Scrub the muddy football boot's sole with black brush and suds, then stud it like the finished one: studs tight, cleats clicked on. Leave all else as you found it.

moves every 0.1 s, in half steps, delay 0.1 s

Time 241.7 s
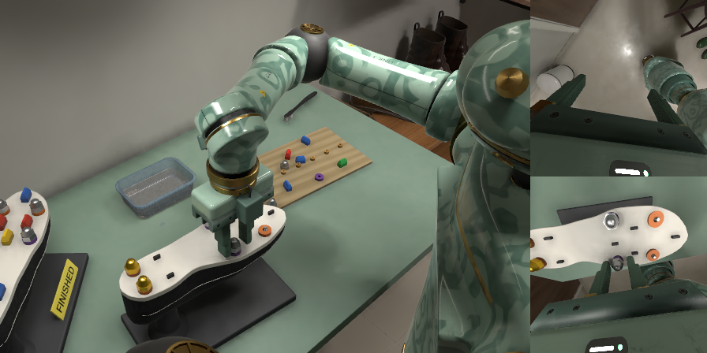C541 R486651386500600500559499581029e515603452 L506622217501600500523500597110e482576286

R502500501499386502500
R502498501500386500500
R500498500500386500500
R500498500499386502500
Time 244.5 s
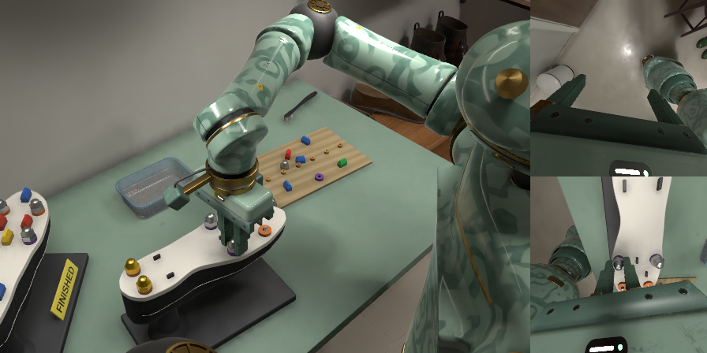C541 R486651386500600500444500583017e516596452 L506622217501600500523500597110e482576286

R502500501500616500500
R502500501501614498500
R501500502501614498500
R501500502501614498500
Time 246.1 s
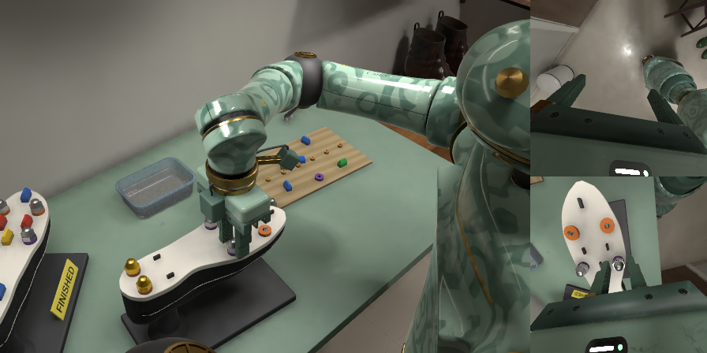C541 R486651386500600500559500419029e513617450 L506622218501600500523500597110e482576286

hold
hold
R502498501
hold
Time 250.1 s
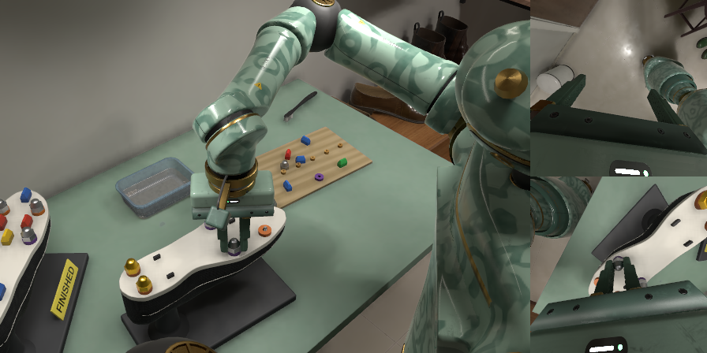C541 R486651386500600500401500513017e516592451 L506622217501600500523500597110e482576286

R501498498501616498500
R501498498501616498500
R501498498500614500500e496524501
R502498501500614500500
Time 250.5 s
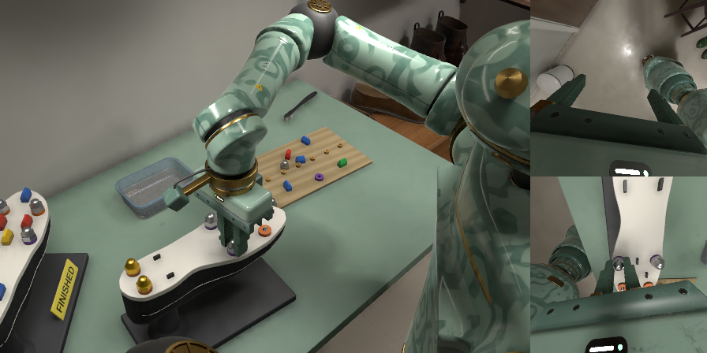C541 R486651386500600500444500583017e516596451 L506622218501600500523500597110e482576286

R502498501500614500500
R502498501501614498500
R501498498501614498500
R501498498501614498500
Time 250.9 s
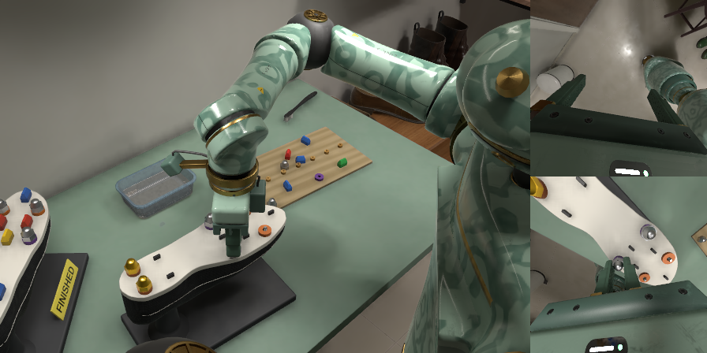C541 R486651386500600500522500597017e515601452 L506622217501600500523500597110e482576286

R501498498500616500500
R502498501500614500500e496532499
R502498501500612500500
R502498499501614498500
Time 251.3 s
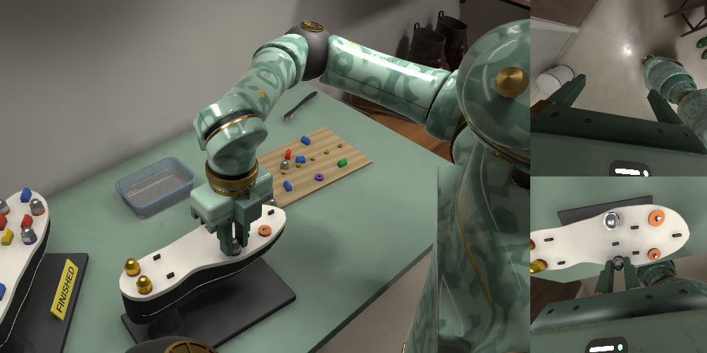C541 R486651386500600500587500549017e514607451 L506622217501600500523500597110e482576286

R502498499499614498500
R502498499498614499500
R502498499500614500500
R502498499501612498500
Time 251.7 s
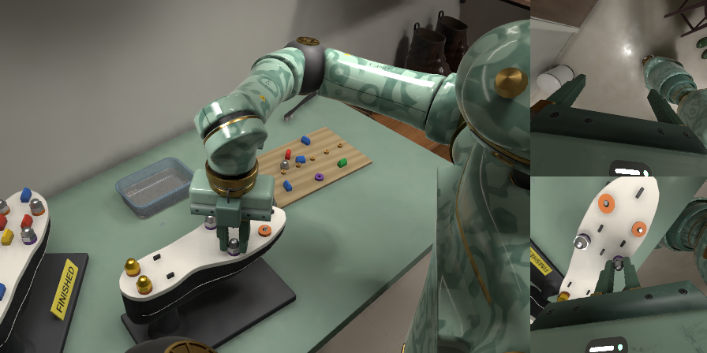C541 R486651386500600500595500468017e513612450 L506622217501600500523500597110e482576286

R502498499499602498512
R502498499498564499500
R502500501500524500500
hold
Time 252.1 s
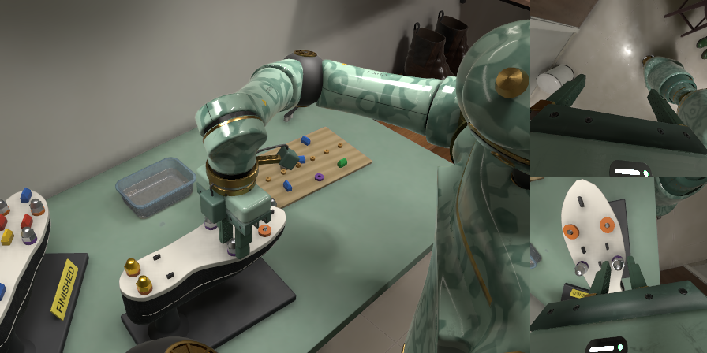C541 R486651386500600500560500420029e513616450 L506622217501600500523500597110e482576286

hold
hold
R500500500500454500500
R500500500500408500500
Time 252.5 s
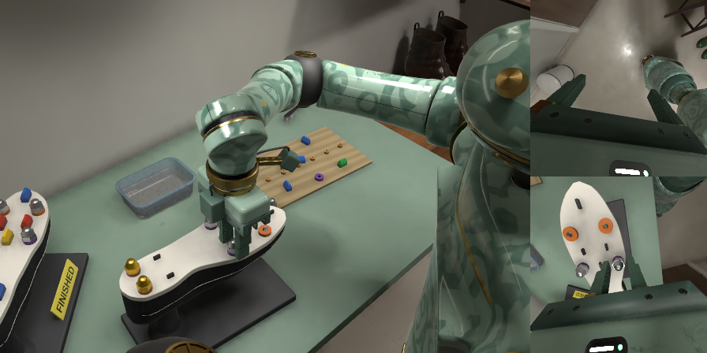C541 R486651386500600500563500422029e513615450 L506622217501600500523500597110e482576286

R500498500500386500500e502476507
R502498501500384500500
R502498501499386502500
R502498501499386502500
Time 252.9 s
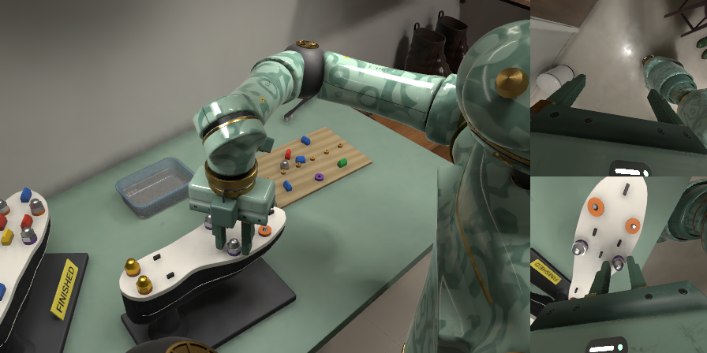C541 R486651386500600500600500492029e514609451 L506622217501600500523500597110e482576286

R500498500499386502500
R500498500500386500500
R502500501500386500500
R502500501500386500500
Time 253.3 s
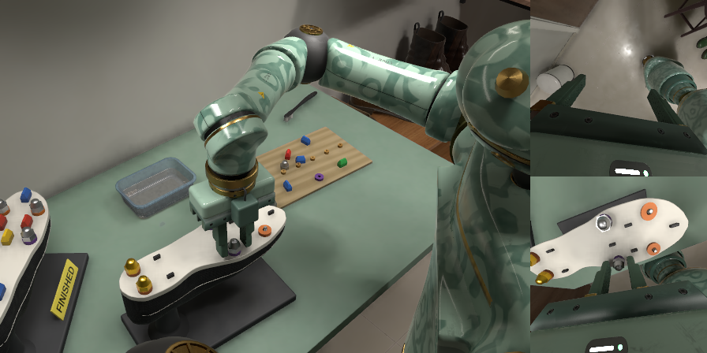C541 R486651386500600500573500569029e514603451 L506622217501600500523500597110e482576286

R502498501499386502500
R500498500498386501500
R500498500500386500500
R500498500500386500500
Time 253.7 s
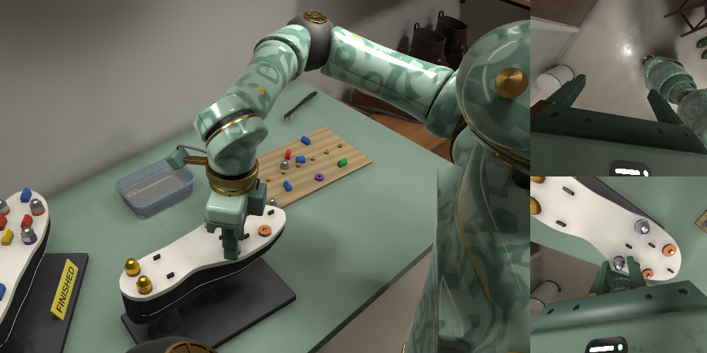C541 R486651386500600500498500600029e515598452 L506622217501600500523500597110e482576286

R502498501499388502500
R502500501499402502470
R502500501500480500500
R501500498501564498500
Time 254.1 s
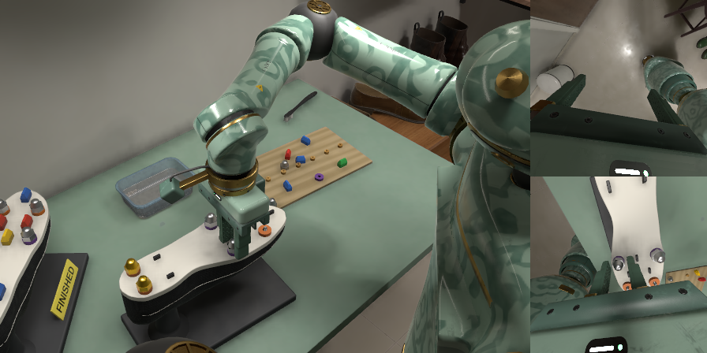C541 R486651386500600500433500574018e516594451 L506622217501600500523500597110e482576286

R500500500498606499500e496526501
R500500500500614500500
R500498500500616500500
R500498500500616500500
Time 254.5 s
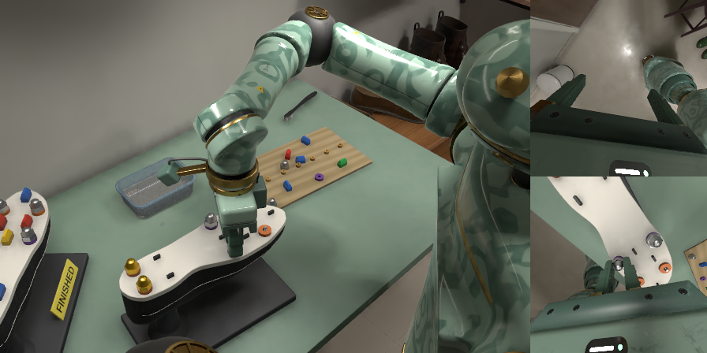C541 R486651386500600500501500600017e515599452 L506622217501600500523500597110e482576286

R500498500500614500500
R500498500500614500500
R500498500500602500500
R500498500500586500500e496528499
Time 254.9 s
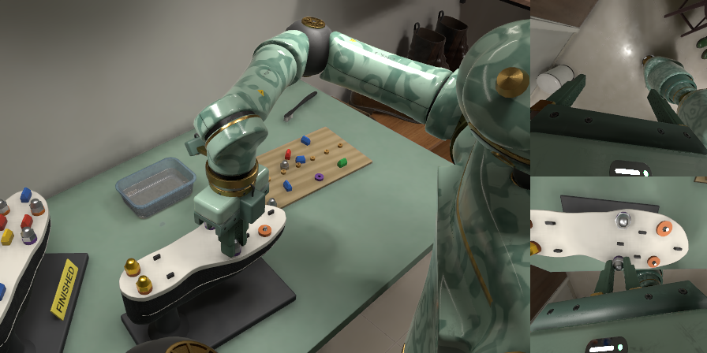C541 R486651386500600500574500568017e514604451 L506622217501600500523500597110e482576286

R500498500500554500500
hold
hold
hold
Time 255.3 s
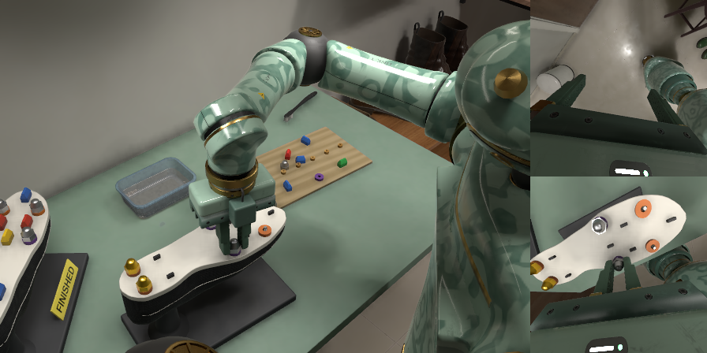C541 R486651386500600500590500543018e514606451 L506622218501600500523500597110e482576286

R501498498498504499510
hold
R502500501
hold
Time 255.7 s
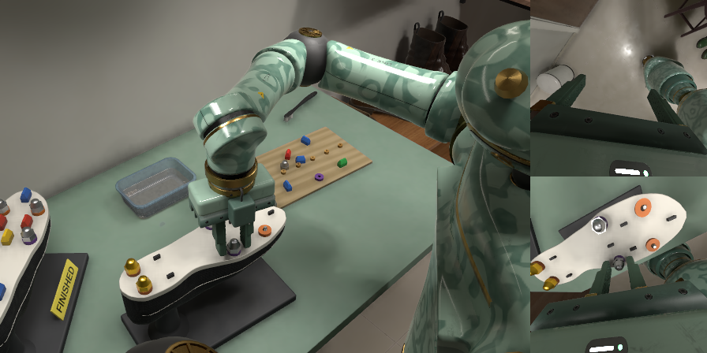C541 R486651386500600500591500541028e514607451 L506622217501600500523500597110e482576286

R502492501
R502478499
R506468516500494500500
R512466549502484501500
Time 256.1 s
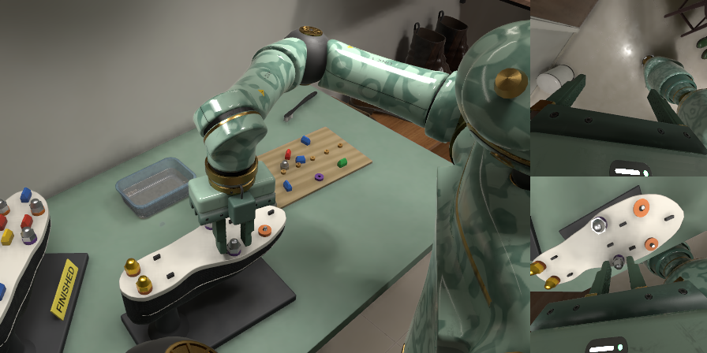C541 R486648386500600500591500541028e515604452 L506622217501600500523500597110e482576286

R521476578500474500500
R527488596500468500500
R527496602500466500500
R527498604502466501500
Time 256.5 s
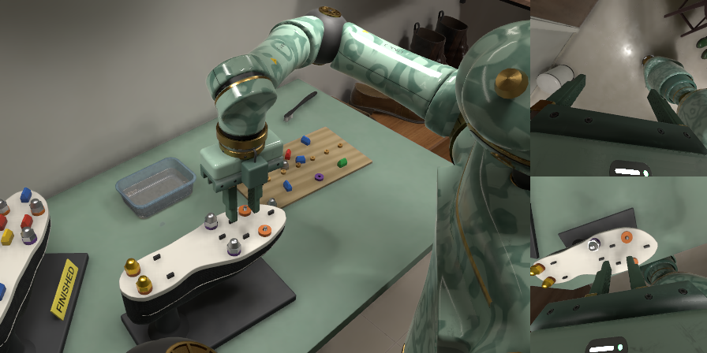C541 R491644403500600500581500558028e527601467 L506622218501600500523500597110e482576286

R527506602500466500500
R526518600500466500500
R524536591502466501500
R521560580502466501500
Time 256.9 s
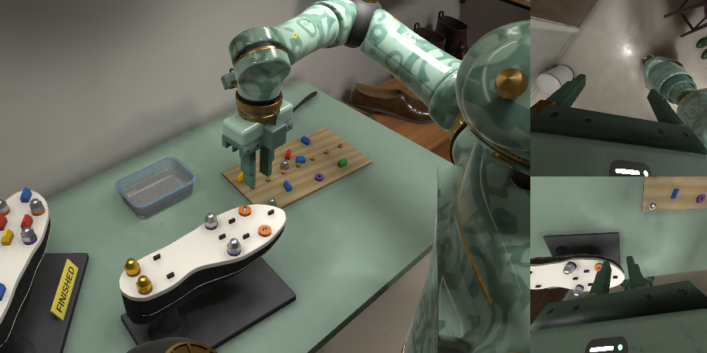C541 R496647424500600499565501576028e544602480 L506622217501600500523500597110e482576286

R517574571502466501500
R518578567500466500500
R518582567500466500500
R517586562502468501500
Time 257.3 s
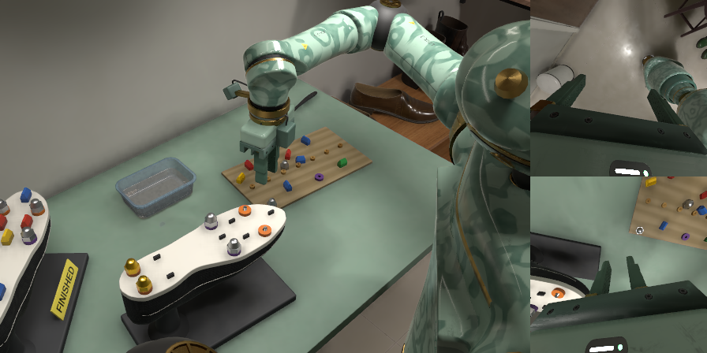C541 R500663439500600499543501590028e557609485 L506622217501600500523500597110e482576286

R513586555502470501500
R513582547499472502500
R510570534499478502500
R506552518
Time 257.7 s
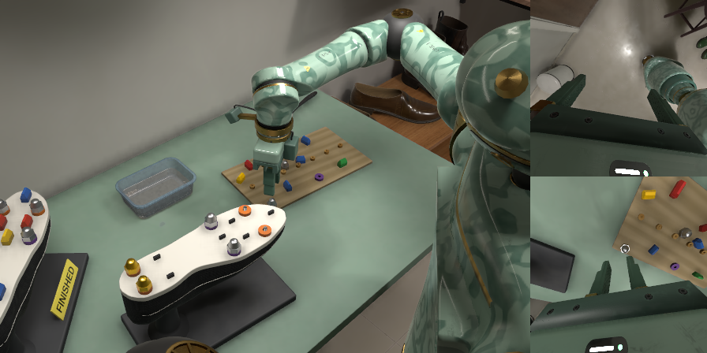C541 R503681450500600499523501597028e564615487 L506622217501600500523500597110e482576286

R502530507502496501500
hold
R500502500
hold
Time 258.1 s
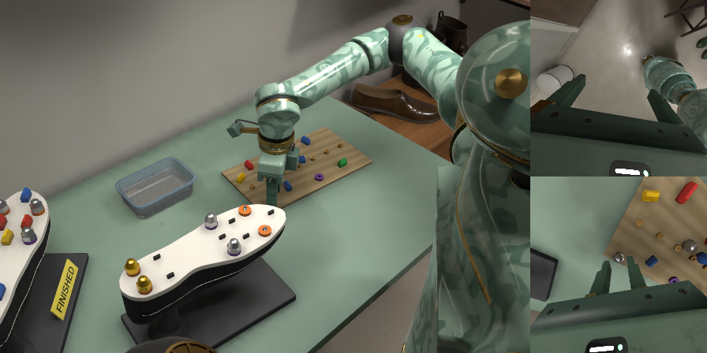C541 R503686452500600500519500598028e564616487 L506622217501600500523500597110e482576286

hold
R498510499
R498520499
R498526499
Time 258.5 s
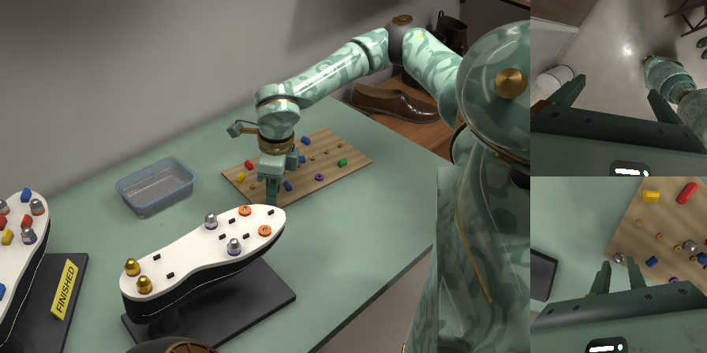C541 R503688452500600500520500598028e563617487 L506622217501600500523500597110e482576286

R500524500
R500516500
hold
hold
